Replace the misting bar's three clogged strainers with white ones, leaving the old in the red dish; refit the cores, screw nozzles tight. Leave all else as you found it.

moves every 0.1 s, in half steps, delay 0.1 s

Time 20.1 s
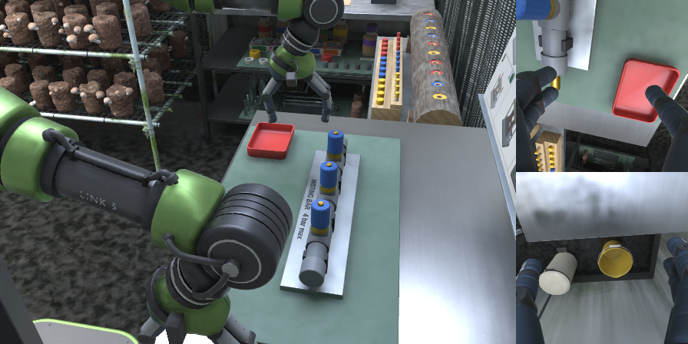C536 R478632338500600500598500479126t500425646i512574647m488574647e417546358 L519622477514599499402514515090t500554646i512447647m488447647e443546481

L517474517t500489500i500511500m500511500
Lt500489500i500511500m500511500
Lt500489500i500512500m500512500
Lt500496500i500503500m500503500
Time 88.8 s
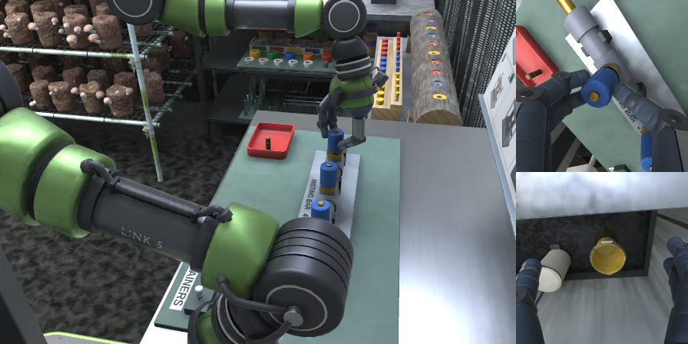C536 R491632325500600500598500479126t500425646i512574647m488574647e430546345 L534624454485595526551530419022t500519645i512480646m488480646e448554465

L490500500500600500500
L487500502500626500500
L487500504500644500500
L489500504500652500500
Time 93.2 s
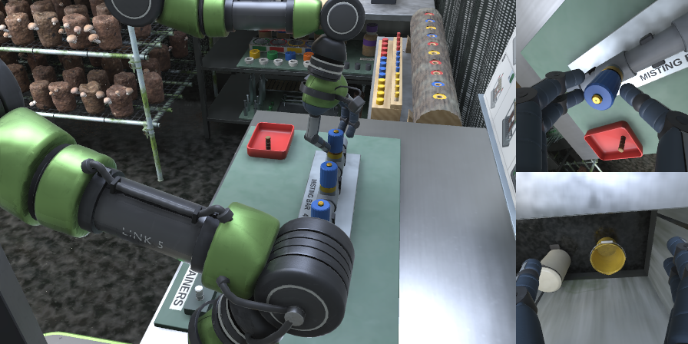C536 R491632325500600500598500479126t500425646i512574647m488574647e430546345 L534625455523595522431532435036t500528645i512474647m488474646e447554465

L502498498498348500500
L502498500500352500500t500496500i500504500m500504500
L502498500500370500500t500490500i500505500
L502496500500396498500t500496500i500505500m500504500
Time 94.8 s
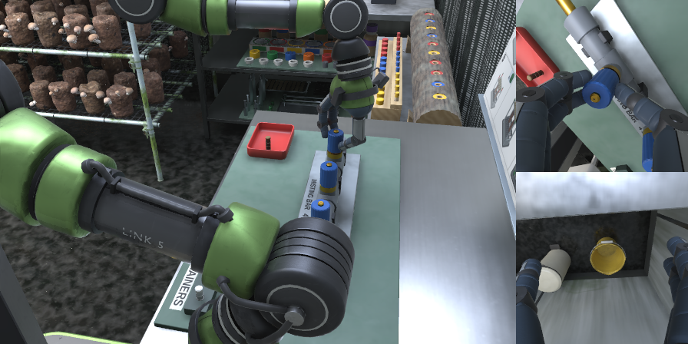C536 R491632325500600500598500479126t500425646i512574647m488574647e429546345 L534625454484595526550530419023t500521645i512481646m488480646e449553465

Lt500488496i500509497m500509497
Lt500487496i500510497
Lm500509497
L494496501502514500500
L494496499502540500500
L490498500502576500500
L488498500500612500500
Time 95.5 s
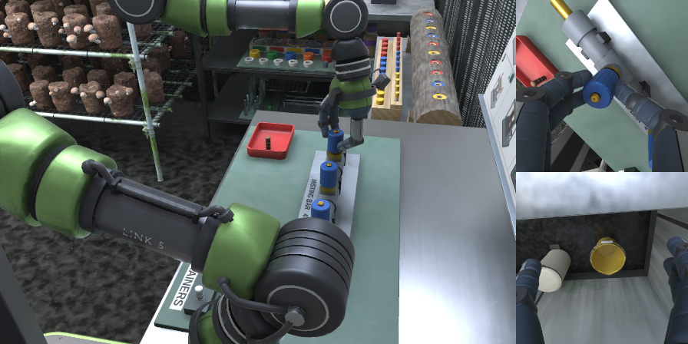C536 R491632325500600500598500479126t500425646i512574647m488574647e429546345 L534625454487595528539531413022t500521645i512482647m488481646e448553465

L487498502500636500500t500491497i500507497m500506498
L487498502500648502500t500490497i500508497m500507498
L487498504500652502500t500488496i500509497m500508498
L489498506500652502500t500487495m500509497
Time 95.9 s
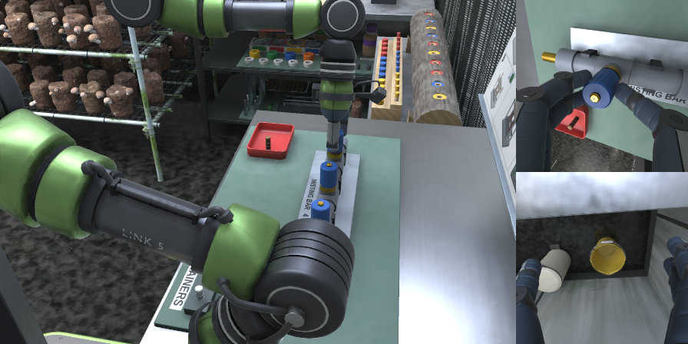C536 R491632325500600500598500479126t500425646i512574647m488574647e429546345 L534625454508595530478531408023t500521645i512482646m488481646e447555465

L490498508502652502500
L492496509502652500500i500510497
L494496509502652500500
L496496510500652500500
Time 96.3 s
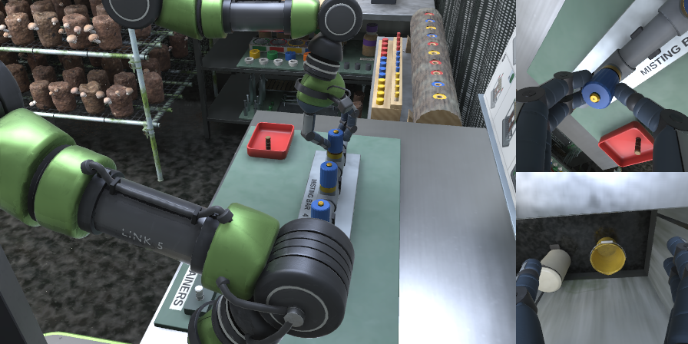C536 R491632325500600500598500479126t500425646i512574647m488574647e429546345 L533625455529595513414532460022t500520645i512481647m488481646e446556466

L498496510502652502500
L498496510502652502500
L501496508502652500500
L503496507500654500500
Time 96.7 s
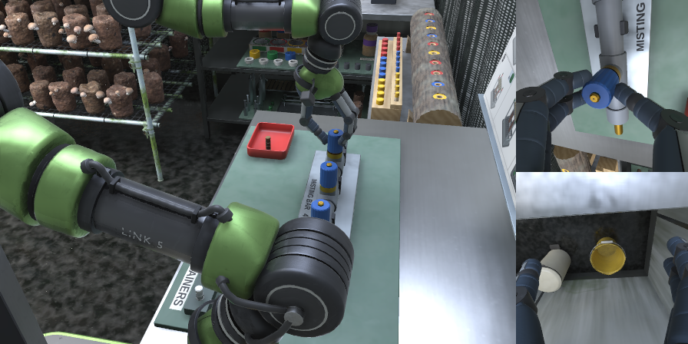C536 R491632325500600500598500479126t500425646i512574647m488574647e430546345 L533625455528595486415531542022t500520645i512481647m488481646e447555466

L503496505500654500500
L504496503500654500500
L504496501500652498500
L504496501500652498500
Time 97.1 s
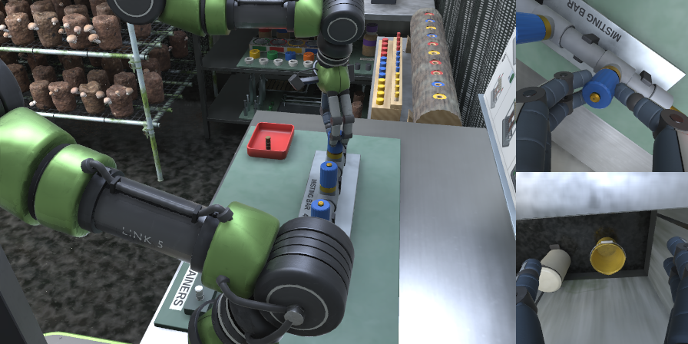C536 R491632325500600500598500479126t500425646i512574647m488574647e430546345 L534625456503595469491531594022t500520645i512481647m488481646e448554466

L502496498500652498500
L503496496500652498500
L501496496500640498500
L501496496500618498500
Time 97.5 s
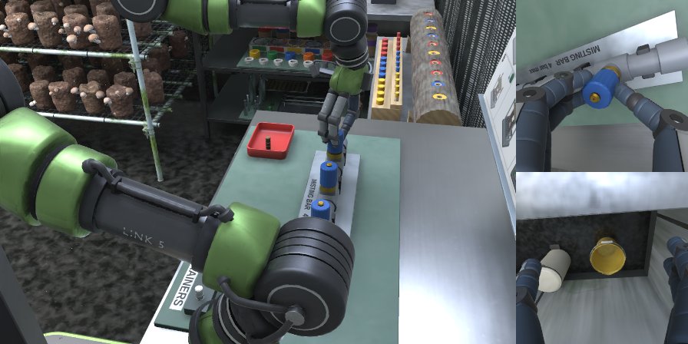C536 R491632325500600500598500479126t500425646i512574647m488574647e430546345 L534625456477595478568531566022t500520645i512482647m488481646e449553466

L499496496500584498500t500494498i500505498m500505498
Lt500501500i500501500m500501500
L496496501500504500500t500502500i500499500m500499500
L495498503500464500500t500502500i500497500m500497500
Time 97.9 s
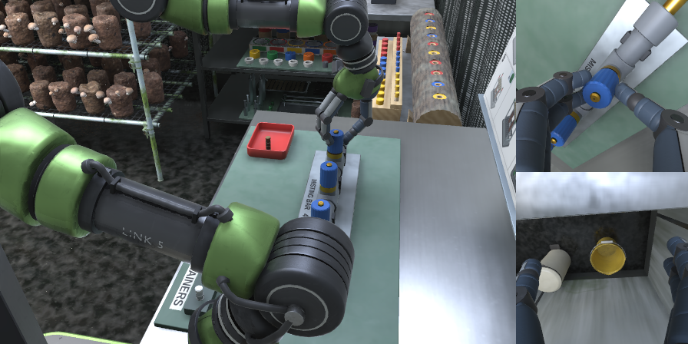C536 R491632325500600500598500479126t500425646i512574647m488574647e429546345 L535625455471595491591530529024t500522645i512481647m488480647e449553466

L493498505500424500500t500503500i500496500m500496500
L493498505500388500500t500504500i500493500m500495500
L491498507500364500500t500504500i500495500
L491498507500352500500t500502501
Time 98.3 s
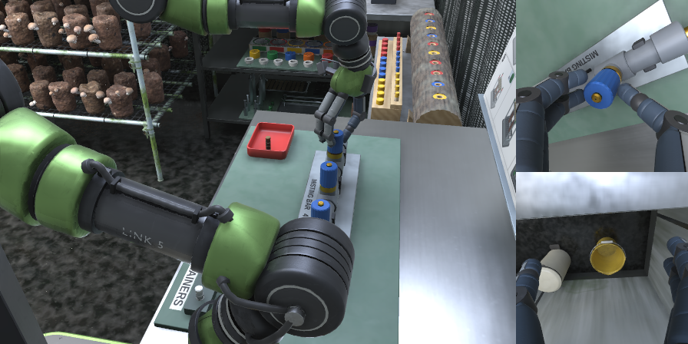C536 R491632325500600500598500479126t500425646i512574647m488574647e430546345 L534625455478595479568531566033t500526645i512476647m488476647e449553466

L489498504500348500500
L489498502500348500500
L490498500500348500500
L490498498502348500500
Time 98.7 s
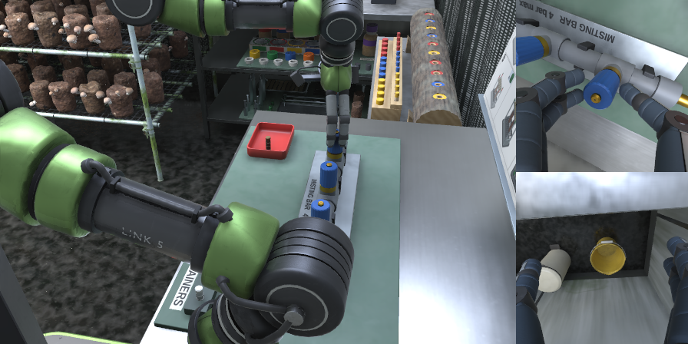C536 R491632325500600500598500479126t500425646i512574647m488574647e430546345 L533625456503595469492531595036t500527646i512474647m488474647e447555466

L492498499502348500500
L492498497500348500500
L492498497500348500500
L495498495500348502500
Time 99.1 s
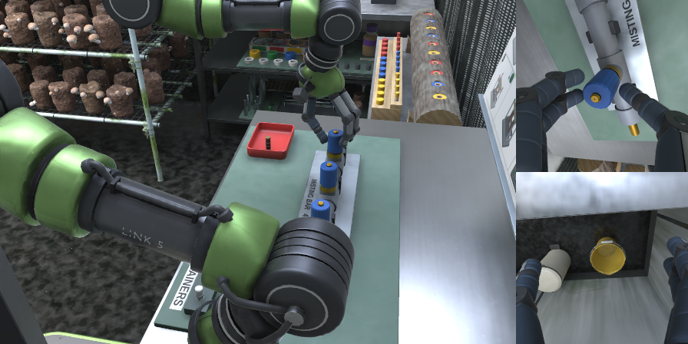C536 R491632325500600500598500479126t500425646i512574647m488574647e430546345 L533625455525595480428532561036t500527646i512474647m488474647e446556466

L495498495500348502500
L497498495500348502500
L499498496500348500500
L501498494498348500500
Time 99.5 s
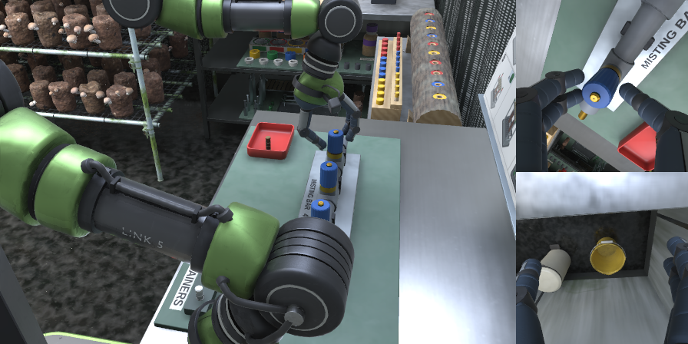C536 R491632325500600500598500479126t500425646i512574647m488574647e430546345 L533625455530595510409531472036t500527646i512474647m488474647e447555466

L501498496498348500500
L501498496498346500500
L502498498500346500500
L502498498500348500500
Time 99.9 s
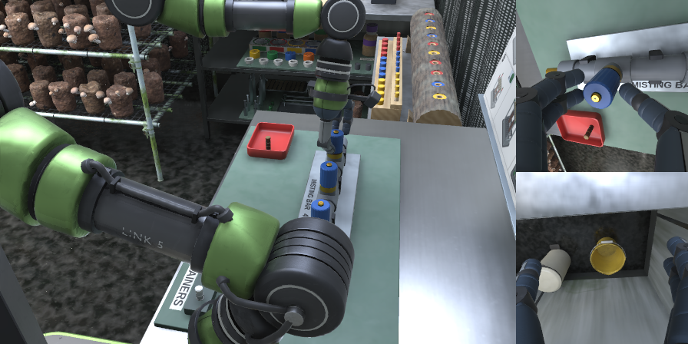C536 R491632325500600500598500479126t500425646i512574647m488574647e430546345 L534625454511595529466531411036t500527646i512474647m488474647e448554465

L502498500500360498500t500494500i500506500m500505500
L502498500498382498500
L502496500498416498500t500494500i500506500m500505500
Lt500499500i500506500m500505500
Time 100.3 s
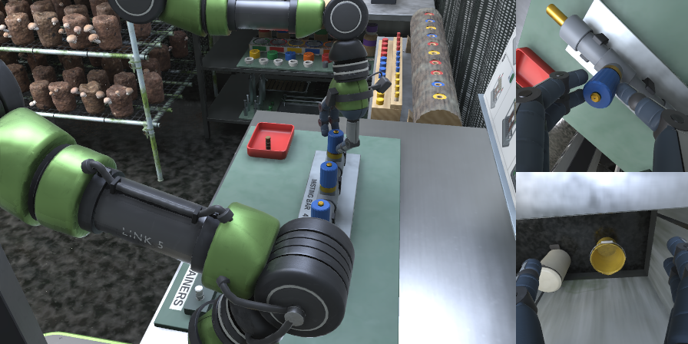C536 R491632325500600500598500479126t500425646i512574647m488574647e430546345 L534625454487595528539531413028t500523646i512478647m488478647e449553465

L498496502500482500500t500497499i500502499m500501500
L496498501t500493497i500505498m500504498
Lt500488496i500508497m500507498
Lt500485495i500510497m500509497
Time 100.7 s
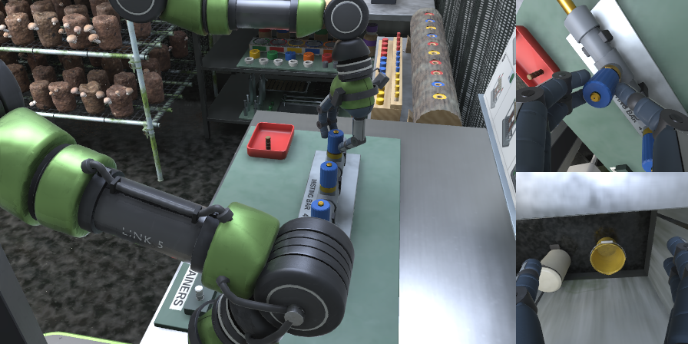C536 R491632325500600500598500479126t500425646i512574647m488574647e429546345 L534625454483595526550531419024t500522646i512480647m488480646e449553465

L496496501500504498500
L494496501500528498500
L492496501500558500500i500511496m500509497
L490498500502596500500
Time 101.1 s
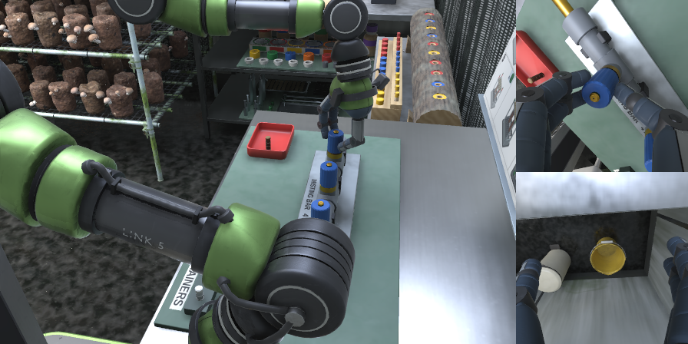C536 R491632325500600500598500479126t500425646i512574647m488574647e429546345 L534625454486595527544531416023t500520645i512480647m488481646e448553465

L487498502502626500500
L487498502500644500500
L487496504500652502500
L489496506500652502500
